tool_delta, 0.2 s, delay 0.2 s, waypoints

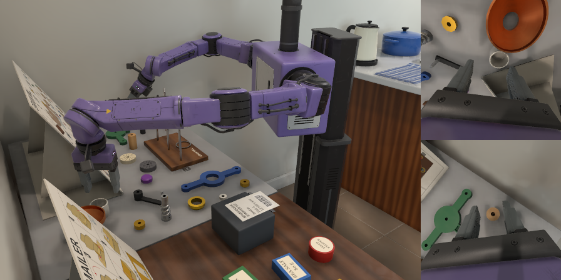R -359 520 1448, -60 79 14, 22 0 98, 45. L -295 514 783, 0 99 13, -100 -1 4, 65. Base. Camera 613, -1 44 90, 100 2 0

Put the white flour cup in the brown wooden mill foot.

R500500500 L494520525494490461500 B500500500
